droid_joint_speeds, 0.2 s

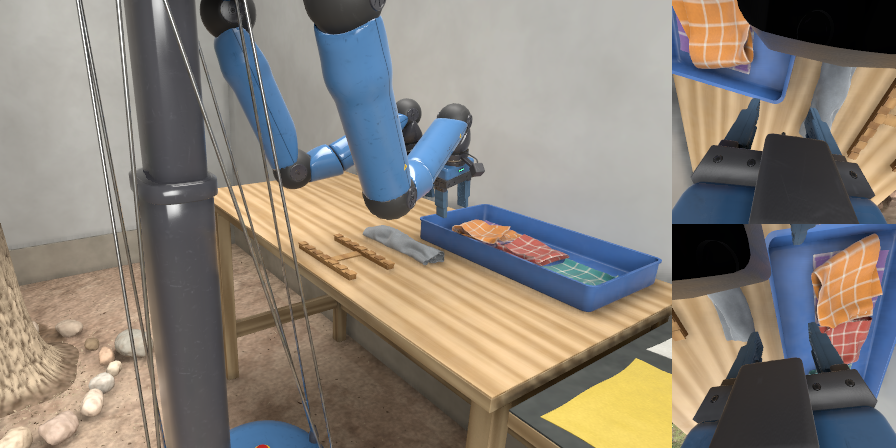R joints -23 22 95 1 -104 -69, 555 -9 125, 19 10 -98, 98 3 20, 65. L joints -12 16 103 3 -107 -74, 545 101 124, 20 -10 -98, -98 -5 -19, 64. Torso joints 695. Base. Camera -333 -836 478, 52 79 -32, 84 -54 1

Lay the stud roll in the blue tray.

[-0.11, -0.08, 0.02, -0.01, -0.13, 0.11, 0.28, 0.05, -0.13, 0.07, 0.00, -0.14, -0.06, 0.28, 0.000, 0.000, 0.000, 0.00]
